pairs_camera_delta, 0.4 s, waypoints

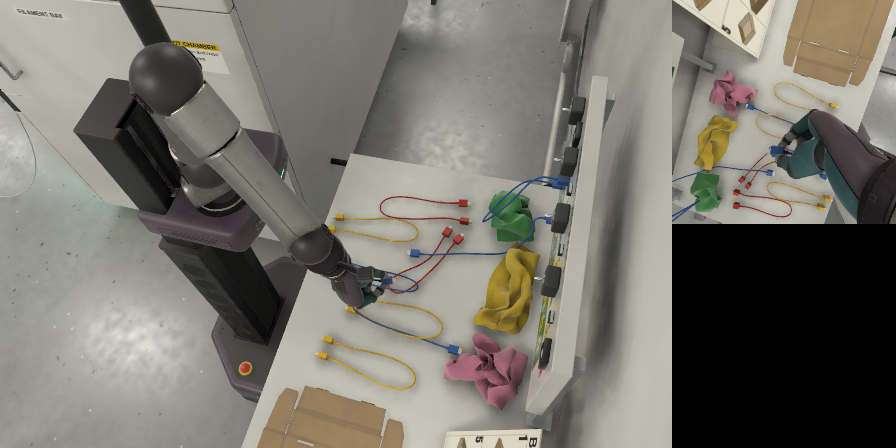R 94 115 1133, 70 -13 70, -14 94 31, 0, tips 13 37 124, 16 58 125, 7 45 63, -10 42 56, -22 42 51. Base. Camera 1276, -14 -50 -85

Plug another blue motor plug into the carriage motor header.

position x=-88 y=-78 z=-98 rotation rx=+30.3 ry=-3.0 rz=-6.6 thumb thumb_x=+5 thumb_y=+21 thumb_z=-8 index index_x=+4 index_y=-20 index_z=-9 middle middle_x=+0 middle_y=+0 middle_z=+0 ring ring_x=+0 ring_y=+0 ring_z=+0 little little_x=+0 little_y=+0 little_z=+0 | base forward=+0 left=+0 turn_left=+0.0
